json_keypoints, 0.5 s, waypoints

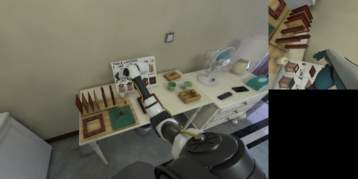R 627 -361 250, 48 -38 -79, 61 79 0, 96, tips 15 -12 123, 23 106 124, 6 106 125, -10 40 66, -21 39 59. Base. Head -34 43. Camera 61 -51 752, 60 -41 -69, -57 -82 0
{"arm": {"points": [569.5, -316.3, 345.3, 591.5, -407.2, 250.4, 662.6, -315.6, 249.9], "thumb": [15.1, -12.3, 123.0], "index": [23.3, 105.5, 124.3], "middle": [6.1, 106.3, 125.3], "ring": [-10.0, 40.1, 66.4], "little": [-21.4, 39.3, 59.5]}, "base": [0.0, 0.0, 0.000], "head": [-0.602, 0.754]}

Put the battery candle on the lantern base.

{"arm": {"points": [575.7, -303.0, 345.6, 588.7, -385.7, 241.8, 659.2, -293.6, 242.2], "thumb": [14.9, -12.0, 123.1], "index": [22.6, 105.6, 124.3], "middle": [5.4, 106.3, 125.3], "ring": [-10.1, 40.2, 66.4], "little": [-20.8, 39.0, 60.1]}}
